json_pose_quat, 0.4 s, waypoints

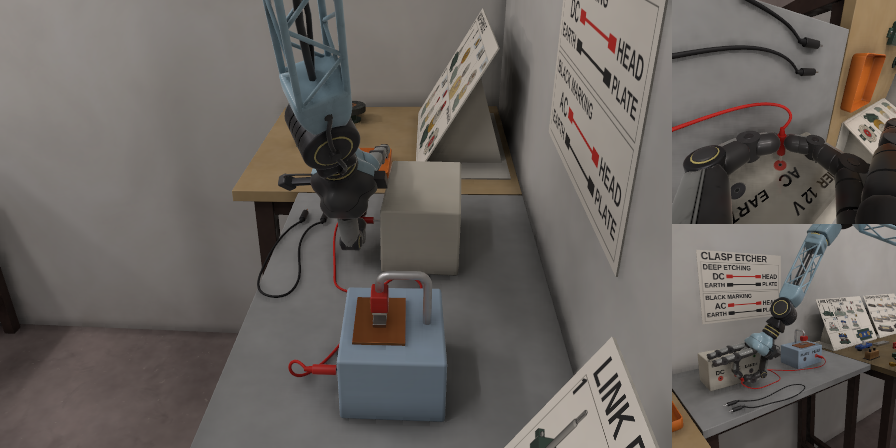R 683 315 42, 28 55 -79, 27 74 61, 4, tips 0 -17 158, 30 126 156, 0 10 161, -30 126 155. Camera 502 -650 547, 13 88 -46, 99 -17 -5
{"arm": {"position": [0.683, 0.315, 0.042], "rotation": [0.090, 0.177, 0.930, 0.311], "gripper": 0.004, "thumb": [0.000, -0.017, 0.158], "index": [0.030, 0.126, 0.156], "middle": [0.000, 0.010, 0.161], "ring": [-0.030, 0.126, 0.155]}}

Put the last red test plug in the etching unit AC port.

{"arm": {"position": [0.693, 0.311, 0.042], "gripper": 0.000, "thumb": [0.000, -0.009, 0.154], "middle": [0.000, -0.001, 0.154], "ring": [-0.030, 0.127, 0.155]}}
